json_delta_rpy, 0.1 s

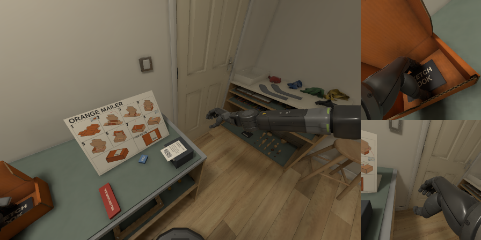R 601 -164 958, 23 46 -86, 94 12 32, 44, tips 15 17 124, 21 77 126, 4 76 125, -12 77 121, -28 79 109. L 203 632 829, 1 2 -100, -67 -74 -2, 80, tips 15 -2 125, 21 -98 127, 4 -97 125, -13 -97 122, -27 -95 107. Base. Head 0 38. Camera 95 2 1397, 76 0 -64, 0 -100 0

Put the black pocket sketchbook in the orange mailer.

{"left": {"grip": 0.67}}
